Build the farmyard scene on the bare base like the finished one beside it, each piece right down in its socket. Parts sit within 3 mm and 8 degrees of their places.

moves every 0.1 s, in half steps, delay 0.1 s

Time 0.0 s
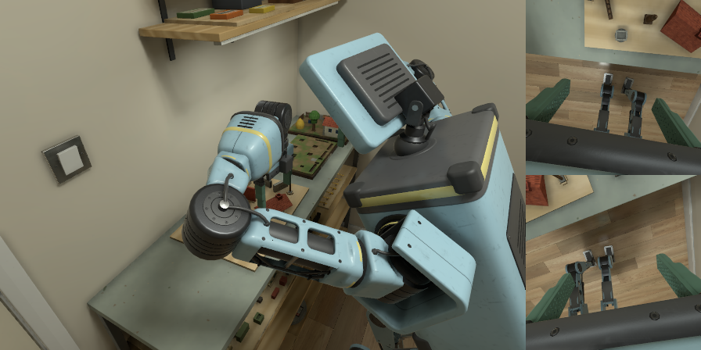C534 R565618484500600500558500581110e628582525 L501620415500600501558499581110e476579343

hold
R500502500 L500502500
Re502494500 Le498494500
Re504486501 L500502500e499488498
Re504482501 Le499482498
Re504482501 Le499482498
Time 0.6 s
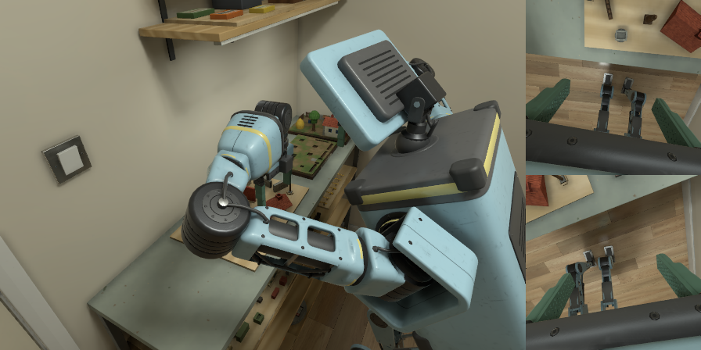C534 R565618484500600500558500581110e628581525 L501620415500600501558499581110e476577343

Re504480499 L500500500e500482498
R500500500e504484499 L500500500e500486498
R500498500e502492500 L500498500e500490498
hold
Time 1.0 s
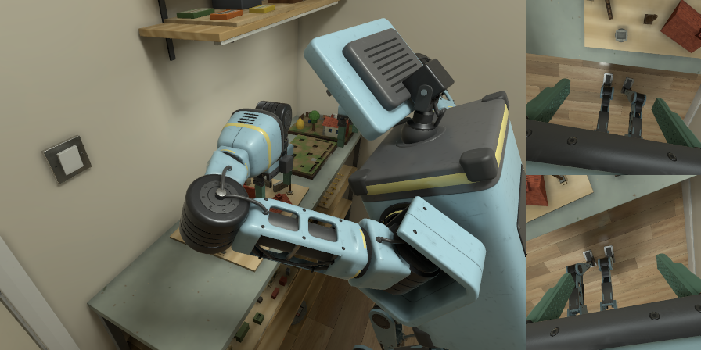C534 R565618484500600500558500581110e629577525 L501620415500600501558500581110e476573343

hold
R500500500
hold
hold
L488500482
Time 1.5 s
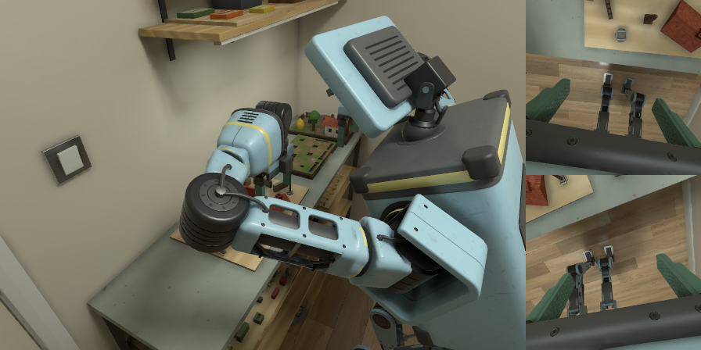C534 R565618484500600500558500581110e629577525 L501620415500600501558499581110e476573343

L475500462
L461500444
L452500432
L446500422498500500500
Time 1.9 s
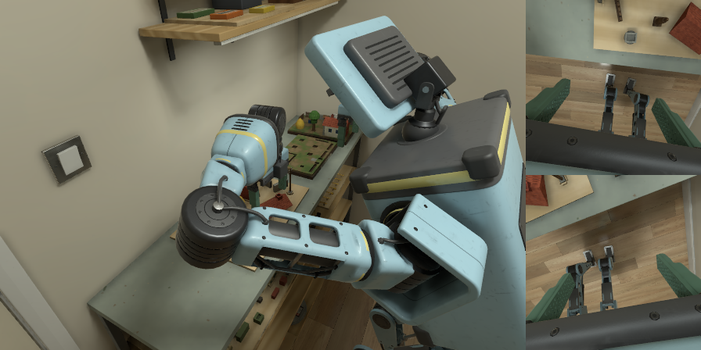C534 R565618484500600500558500581110e629577525 L496620408500600501558499581110e475575334

L444500421e514522415
L445498424e518520422
L450498429e518524430
L463500445e515520450
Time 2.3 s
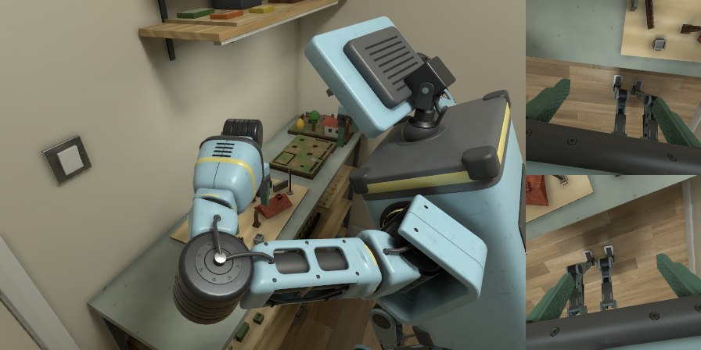C534 R565618484500600500558500581110e629577525 L484620391500600500558500581110e478581316

L473502462e512510468
L486500482
hold
L500498500
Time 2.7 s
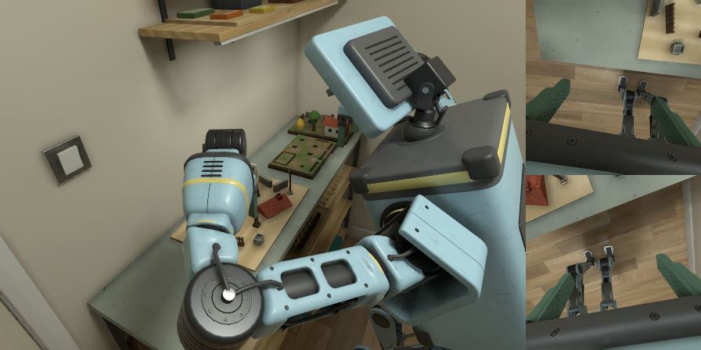C534 R565618484500600500558500581110e629577525 L478620383500600500558500581110e481584308

hold
B500500501
B502499508
B507498520
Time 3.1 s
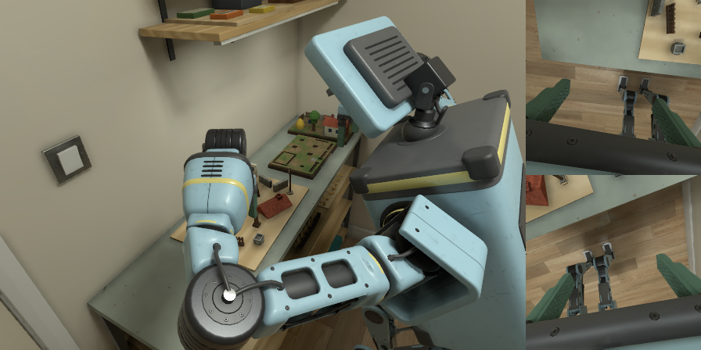C534 R565618484500600500558500582110e629577525 L478620382500600500558500582110e481584308

B511498535
B515497548
B519496558
B522496566
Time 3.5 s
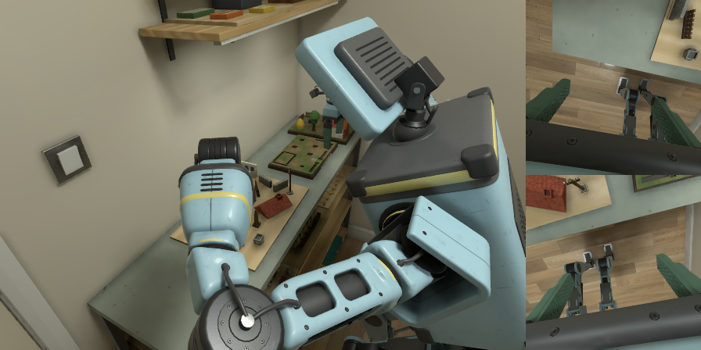C534 R550618483500600500548500588110e612577530 L475620371500600500548500588110e486584299

B523496572
B523496573
B522496571
B521496565
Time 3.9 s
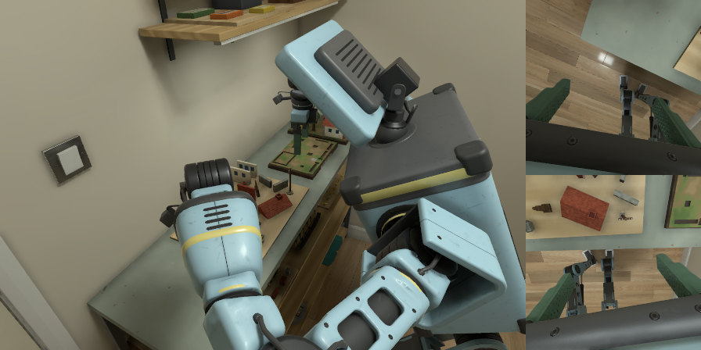C534 R522618476500600500528500596110e574577535 L474620351500600500528500596110e499584283

B519496558
B515497548
B511498535
B507499522
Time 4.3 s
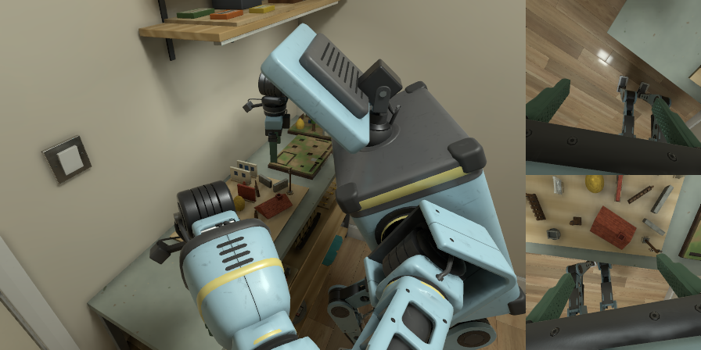C534 R503618467500600500512500599110e542577533 L475620335500600500512500599110e513584272

hold
L500500500
hold
hold
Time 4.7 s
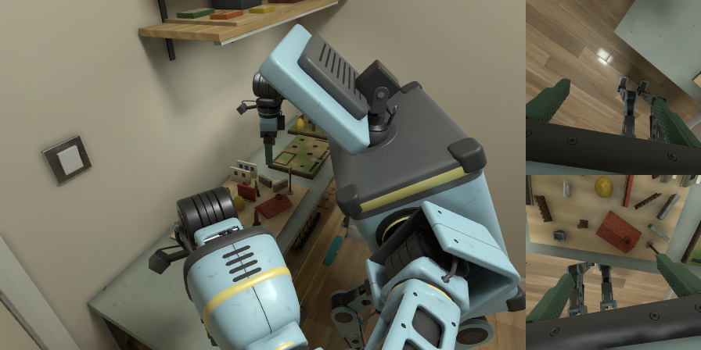C534 R500618465500600500509500600110e535577532 L476620333500600500509500600110e516584269

hold
R490514516500504500484
R478528536500508500460
R466542553500512500460
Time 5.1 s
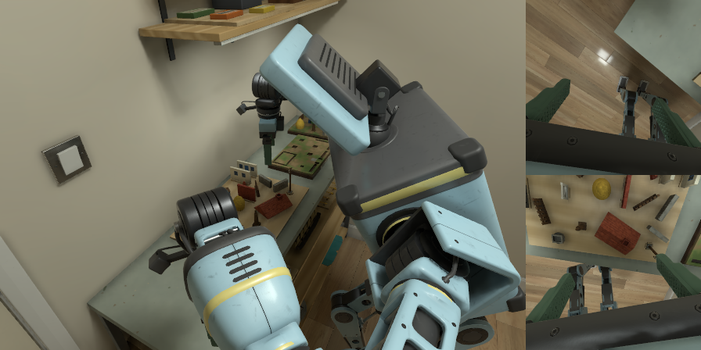C534 R499620467500600500512500599102e536578533 L476620333500600500510500600110e516584269

R456552565500516500460
R453558570500518500462
R452558572502516500464
R452558574502516500500e517526513
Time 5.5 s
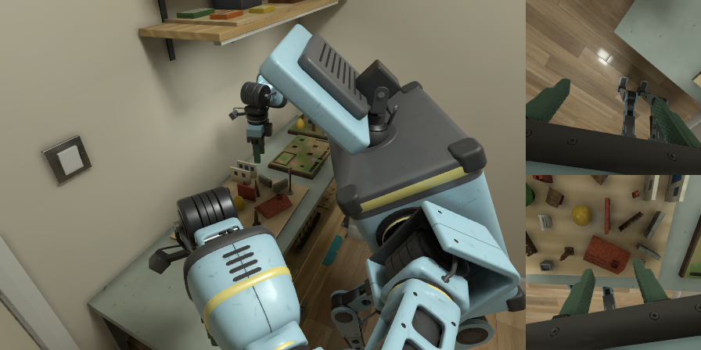C534 R489632481500600499523501597044e540586537 L476620333500600500509500600110e516584269

R452558572500518500485e514522510
R452558574501518502500e509520506
R452558574501518502500
R453556570500518500500
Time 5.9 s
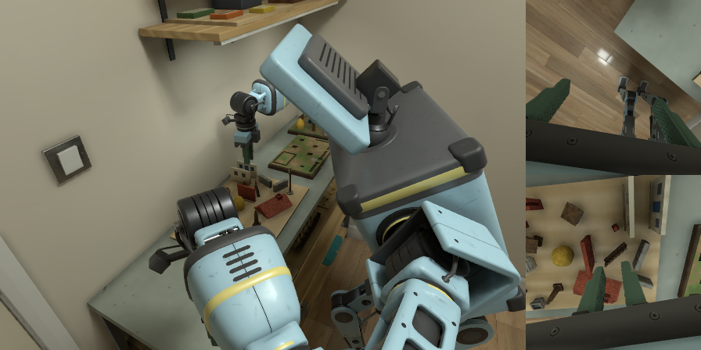C534 R479644497500600500536500593022e543591539 L476620333500600500509500600110e516584269

R456554567500516500500
R464542553502512500500
R475528535501508502500
R487514517
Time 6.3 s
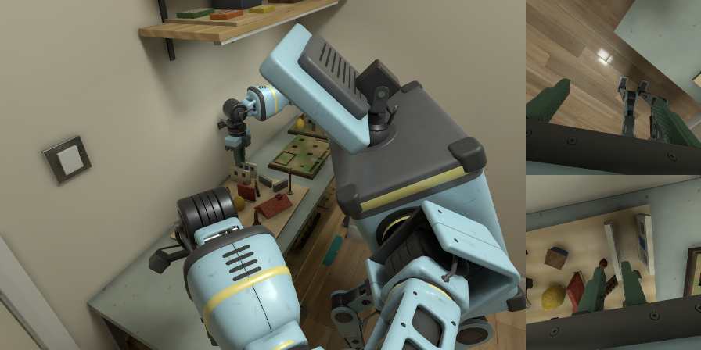C534 R470655510501600500546500589022e541595539 L476620333500600500509500600110e516584269

hold
hold
hold
hold
hold
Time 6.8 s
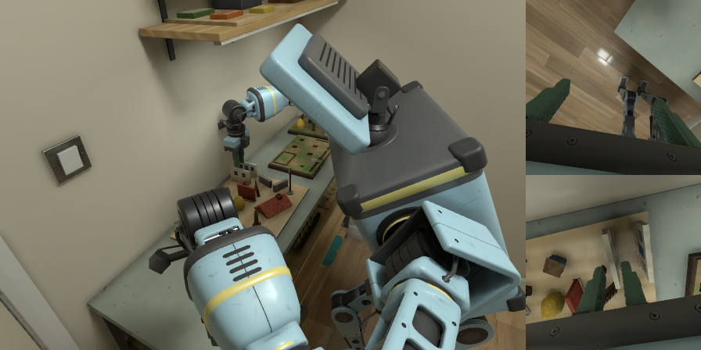C534 R470656511500600500546500589022e541596539 L476620333500600500509500600110e516584269

R499516498500502500500
R499534498
R499546498
R500542498
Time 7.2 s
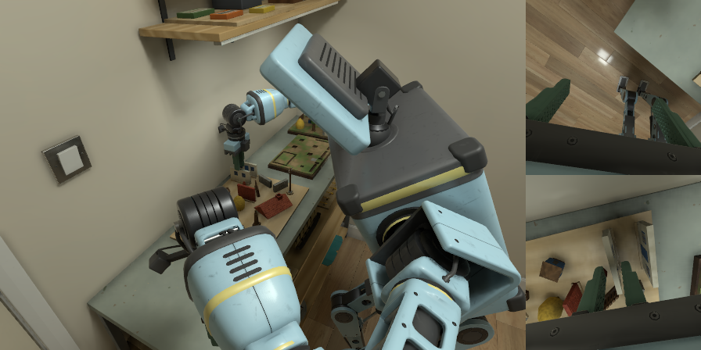C534 R469660511500600500547500588022e541597539 L476620333500600500509500600110e516584269

R500534498
R500522500
R500510500
hold
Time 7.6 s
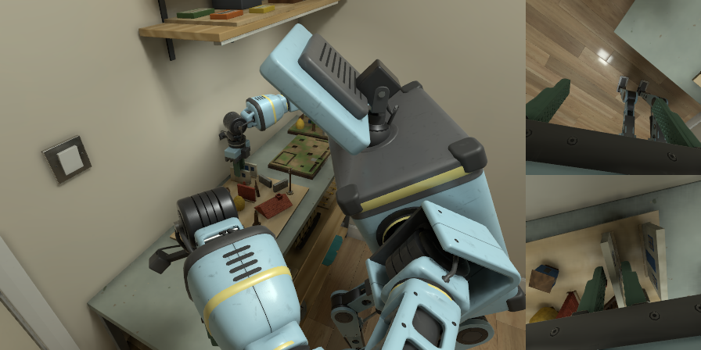C534 R469667511500600500547500588022e540600539 L476620333500600500509500600110e516584269

hold
R500500500500500500478
hold
hold
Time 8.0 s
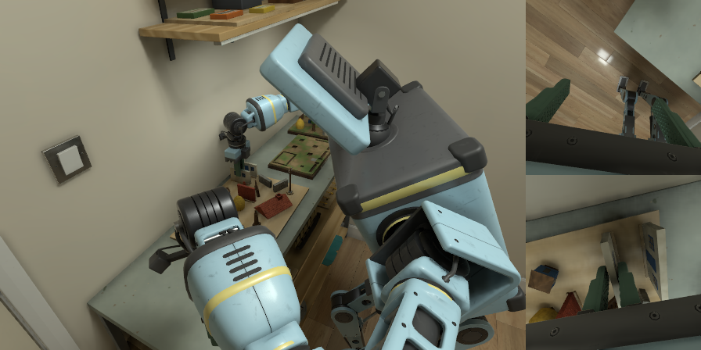C534 R469667511500600500547500588008e540600539 L476620333500600500509500600110e516584269

hold
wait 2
R501476502500502500500e500486500
R503448505500506500500
R512422511500516500500
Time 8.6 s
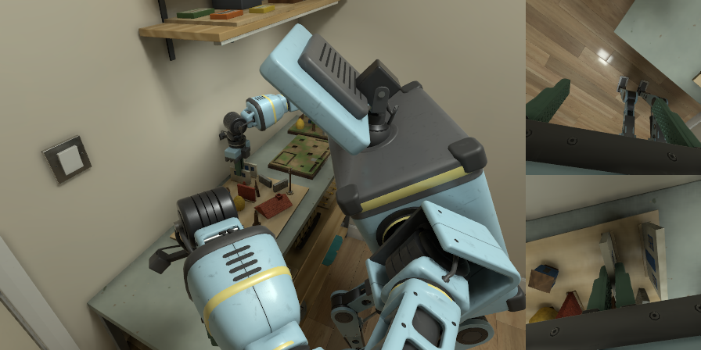C534 R469665511500600500548500588007e540599539 L476620333500600500509500600110e516584269

R522408520500524500500
R528408528500532500500
R531422533500536500500
R533454533500538498500
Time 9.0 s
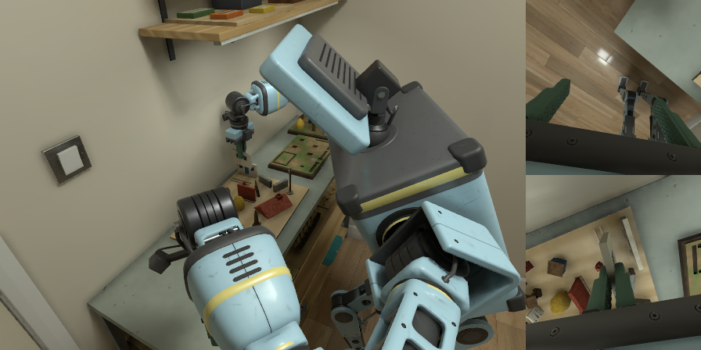C534 R473647515499600500562500579007e546594541 L476620333500600500509500600110e516584269

R531488533500536498500
R531508533500536500500
R533516533500536500500
R533520533500538500500
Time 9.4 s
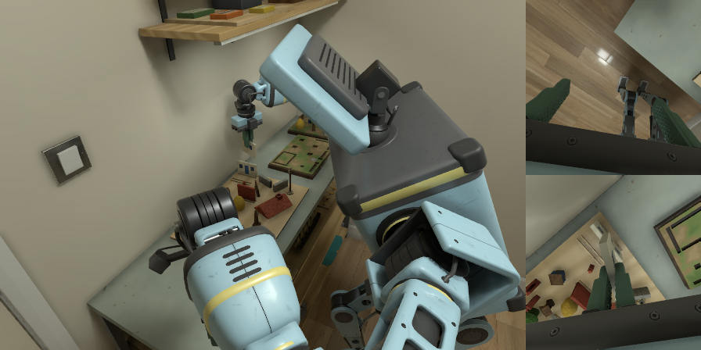C534 R480642522500600500581500558007e554595543 L476620333500600500509500600110e516584269

R533518533500538500500
R532518535500538500500
R532520535500538500500
R533520533500536500500
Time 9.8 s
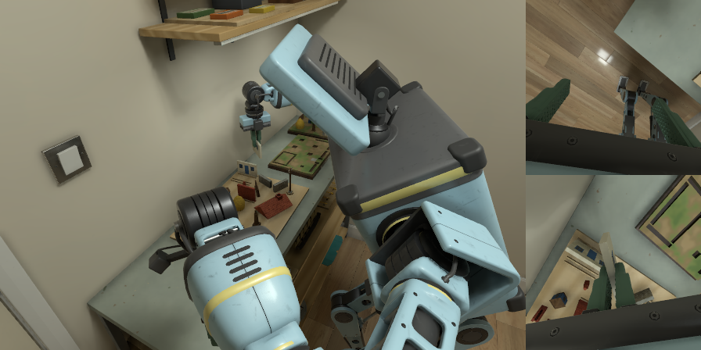C534 R488646530500600500595500533007e563598545 L476620333500600500509500600110e516584269

R533520533500536500500
R531520533500536500500
R531520533500536500500
R533520533500538500500
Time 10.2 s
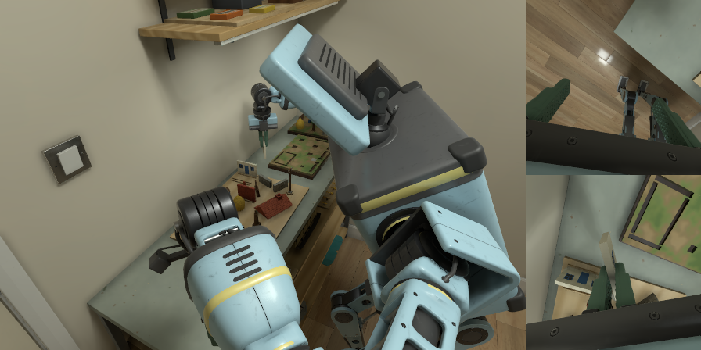C534 R495650537500600500600500505007e571601546 L476620333500600500509500600110e516584269

R533518533500538500500
R533518533500536500500
R533520533500536500500
R531520533500536500500
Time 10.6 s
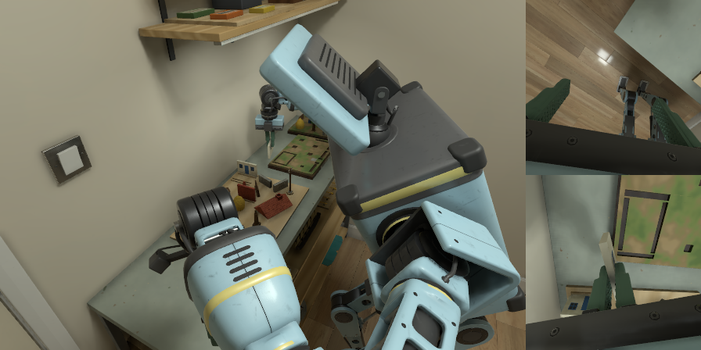C534 R502655544500600500597500477007e579603546 L476620333500600500509500600110e516584269

R529518530500534500500e528514497 Le500500498
R525514523502526500500
R516508517502518500500
R508506508500510498500
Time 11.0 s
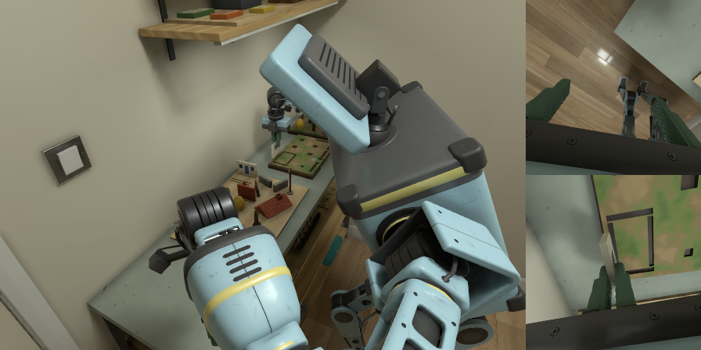C534 R508659551500600500589500454007e585605545 L476620333500600500509500600110e516584269

hold
hold
hold
R502502500500502502500
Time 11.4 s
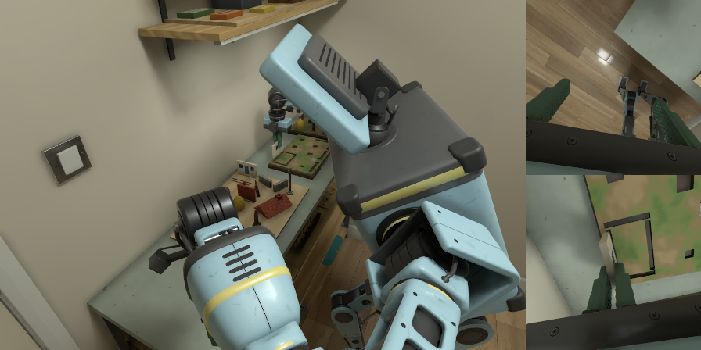C534 R509659552500600500586500450007e585605545 L476620333500600500509500600110e516584269

R502506500
R502516500
R502522500
R500520500
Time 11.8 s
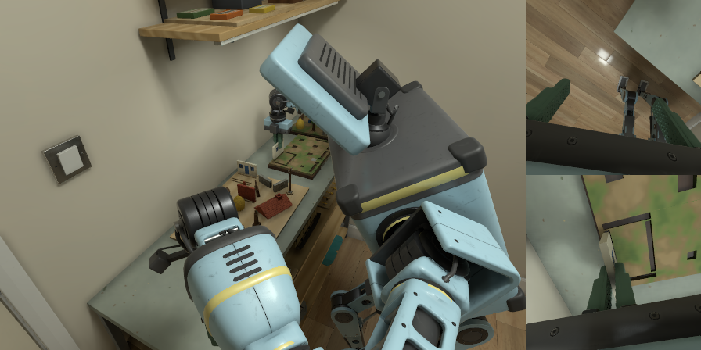C534 R509662552500600500586500449007e586606545 L476620333500600500509500600110e516584269

R500514500
R500510500
R500510500
hold
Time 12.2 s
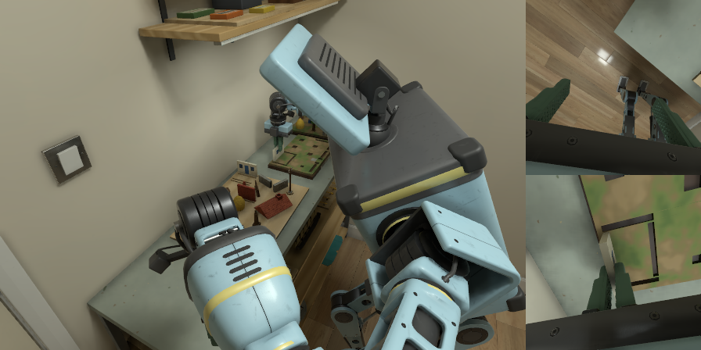C534 R509665552500600500586500449007e586606545 L476620333500600500509500600110e516584269

hold
R500502500500500500510
R500502500500500500509
hold
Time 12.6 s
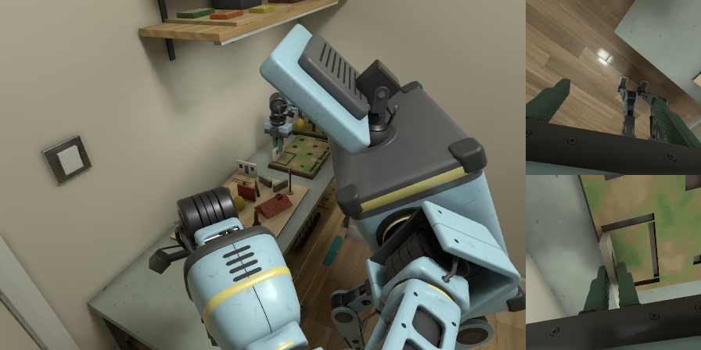C534 R509665552500600500586500449017e586606545 L476620333500600500509500600110e516584269

hold
hold
R500494500
R500486500
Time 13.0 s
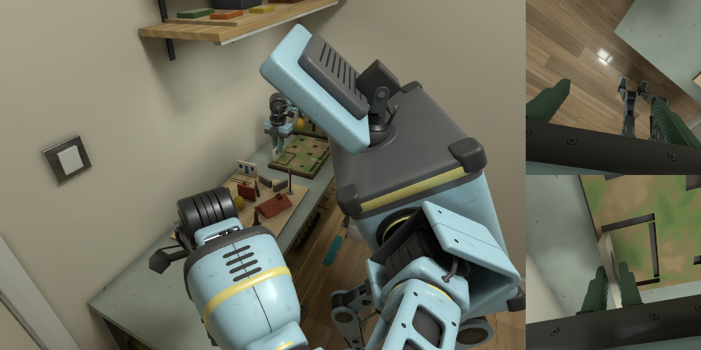C534 R509665552500600500586500449016e586606545 L476620333500600500509500600110e516584269

R498472500
R497456497
R490442489
R478436474500500498505
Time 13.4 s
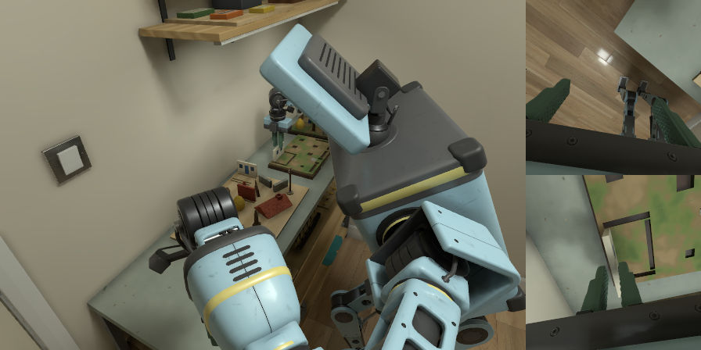C534 R509658551499600500586500449016e586605545 L476620333500600500509500600110e516584269

R455460449502498499500
R436488428505498497504
R430506418505498497500
R428512417505498497504
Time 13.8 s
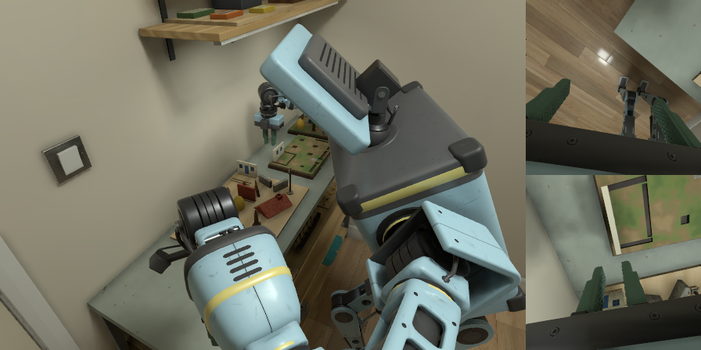C534 R498651539501600502587500450024e576602546 L476620333500600500509500600110e516584269

R430514418505498497500e409476491 Le500502500
R430514418504498499500
R428510417504496499500
R428514417503496497503
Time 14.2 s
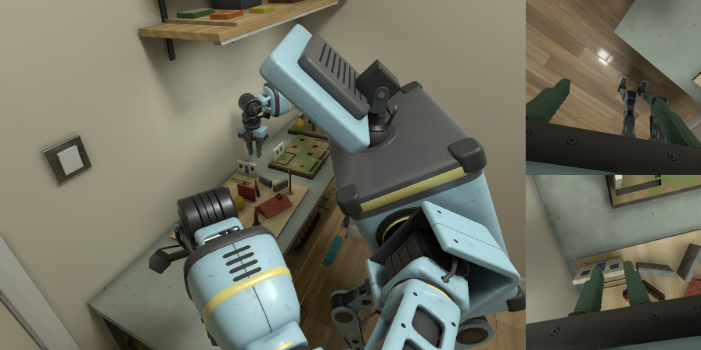C534 R483654521503600506587500451028e557597544 L476620333500600500509500600110e516584269

R428512417504498499500
R429514416504498499500e402484456
R430512418505498497500
R430512420505498497500
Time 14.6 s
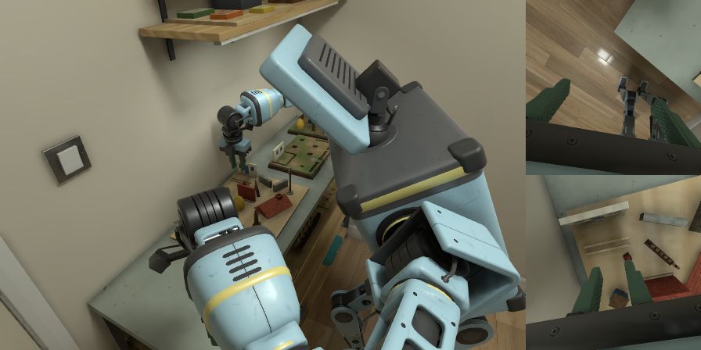C534 R467657503505599510588500453031e535594536 L476620333500600500509500600110e516584269

R430514418504498499500
R430512418504496499500
R430512420504496499500
R435514425504498499500
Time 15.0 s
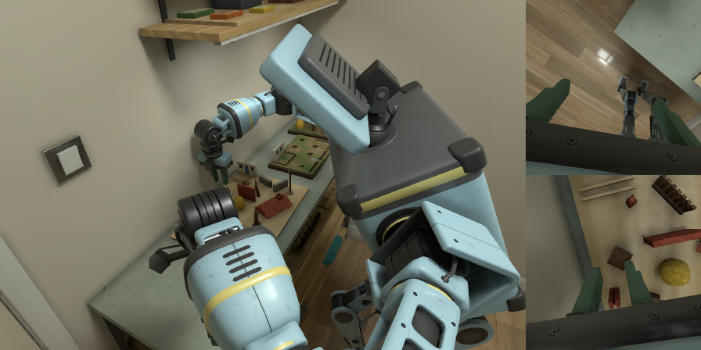C534 R452660485507599513589500455031e515594521 L476620333500600500509500600110e516584269

R451518442
R470518465502498500500
R487510486
hold
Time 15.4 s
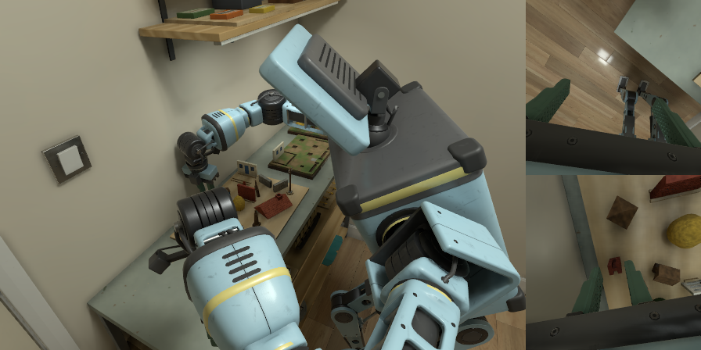C534 R443663474508599515590500456031e503597507 L476620333500600500509500600110e516584269

R500500500
hold
R500504500
R503520503500502500500
R505536503e498510500
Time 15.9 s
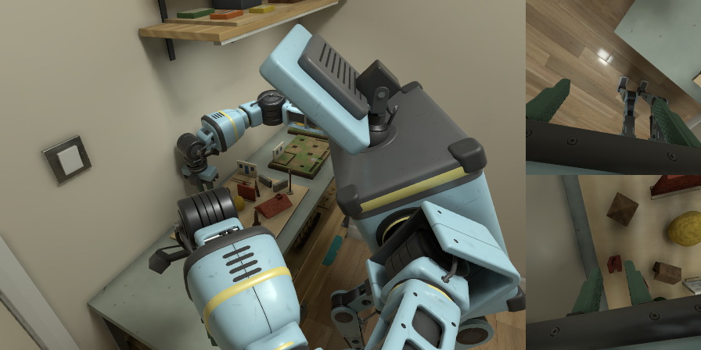C534 R443664474507599515590500456031e503597506 L476620333500600500509500600110e516584269

R503536503
R502524500
R502514500
hold
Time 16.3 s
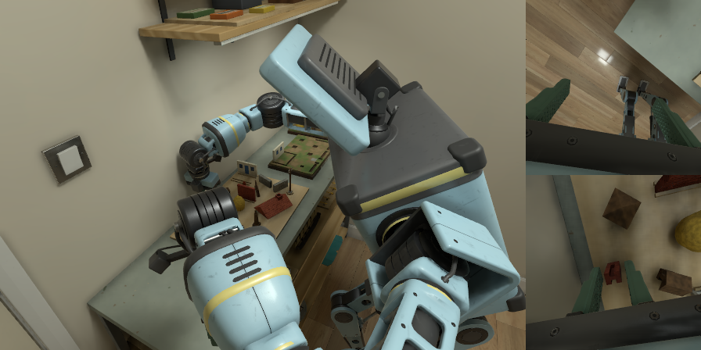C534 R444671474508599515589500455031e503599506 L476620333500600500509500600110e516584269

hold
R500500500500500500476
hold
hold
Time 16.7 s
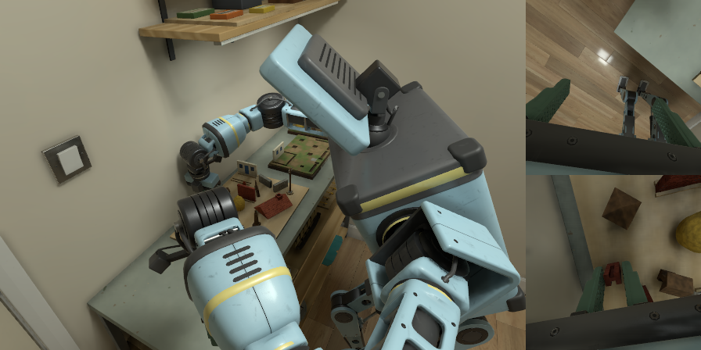C534 R444671475508599515589500455018e503600506 L476620333500600500509500600110e516584269

hold
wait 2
R503478503
R513458507
R534444519
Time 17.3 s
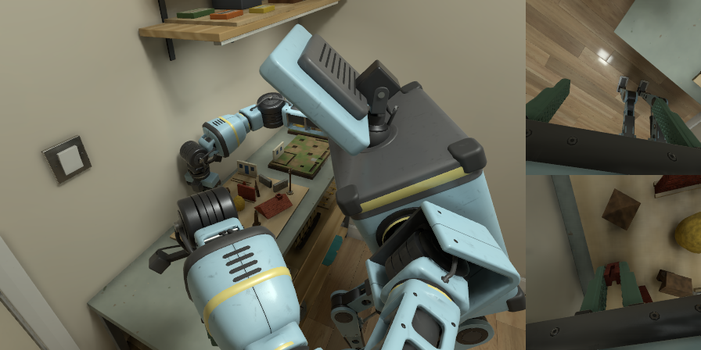C534 R444669475508599515589500455017e503599507 L476620333500600500509500600110e516584269

R558440531500502500500
R568438540
R572440541
R577452545499502498500
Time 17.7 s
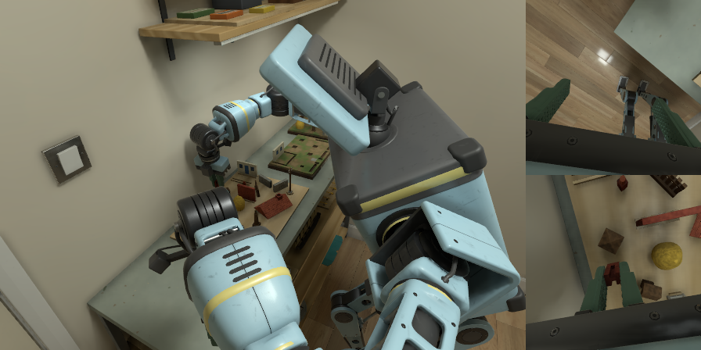C534 R454657481507599515589501455017e512592518 L476620333500600500509500600110e516584269

R583470548
R588492550500502498500e576500557
R590508552e583504554
R590516552500502498500
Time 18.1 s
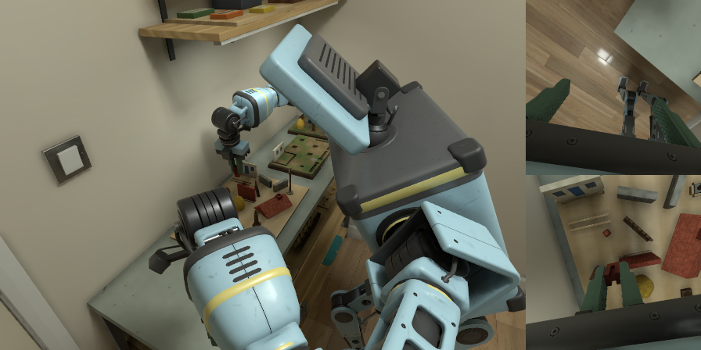C534 R472650491507599515589501454017e528590531 L476620333500600500509500600110e516584269

R588516550
R588518552500502498500
R590516552
R588516552500502500500
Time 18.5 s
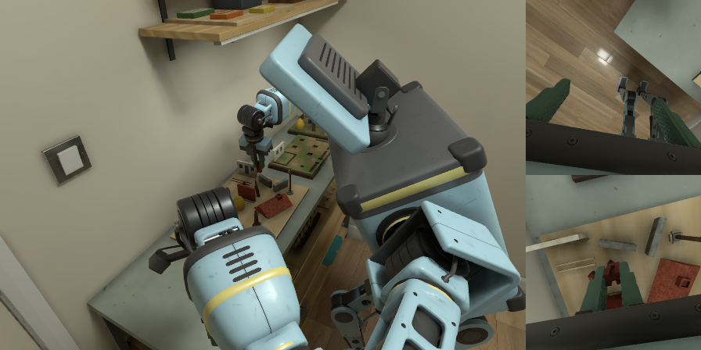C534 R492653502508599515588501453017e548595541 L476620333500600500509500600110e516584269

R588516550500502500500
R590516550
R590516552500502498500
R588516552e618538489
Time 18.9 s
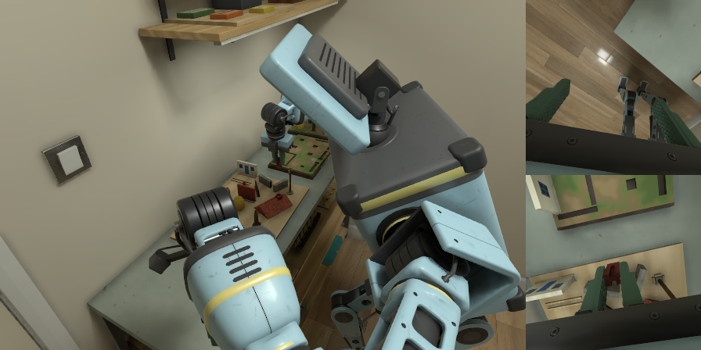C534 R511657514508599515588501452017e572602546 L476620333500600500509500600110e516584269

R588516552e619542479
R588518550498502500500
R588518550
R586516549500502498500e609502456
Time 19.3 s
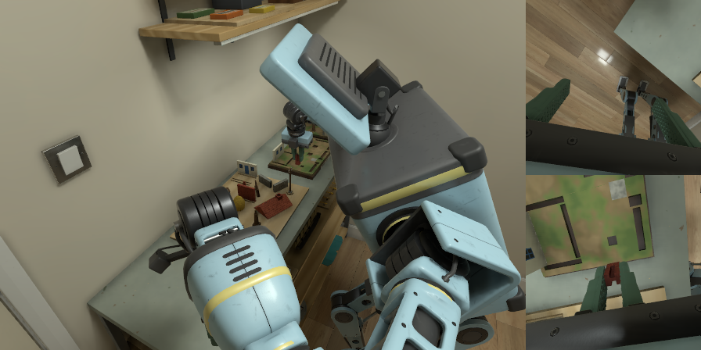C534 R531660525508599515587500451017e599610541 L476620333500600500509500600110e516584269

R579516547e594494454
R559516536e566502461
R540516523502502500500e540504471
R518510511e518502486
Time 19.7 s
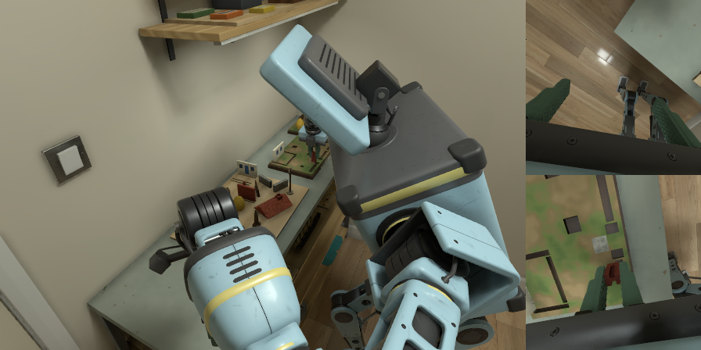C534 R547664534509599515586500450017e619611532 L476620333500600500509500600110e516584269

R505504503
hold
hold
R500504500
R500506502
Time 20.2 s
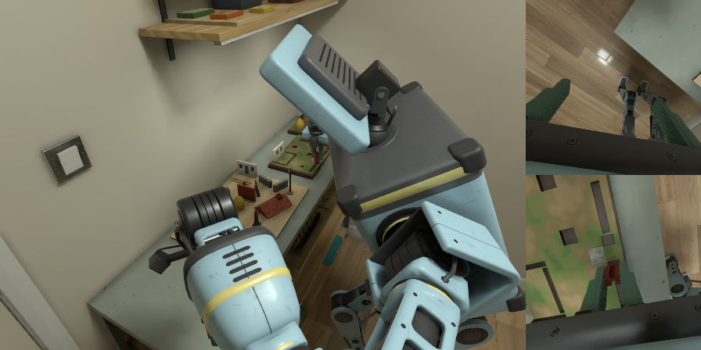C534 R550665536509598515586500449017e622612530 L476620333500600500509500600110e516584269

R500508502
R500508500
R500508500
R500510500
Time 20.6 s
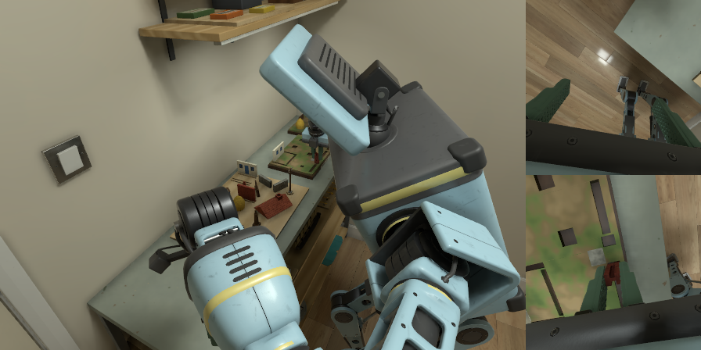C534 R550667536509598515586500449017e622611530 L476620333500600500509500600110e516584269

R500512500
R500516500
hold
hold
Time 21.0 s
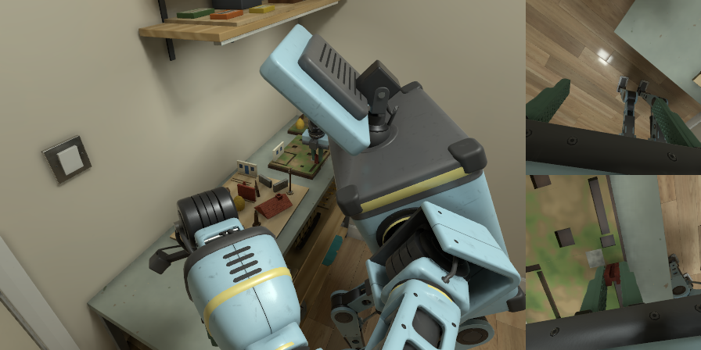C534 R550669536509598515586500449018e622611530 L476620333500600500509500600110e516584269

R500502500498500500510
R500502500498500500509
hold
hold
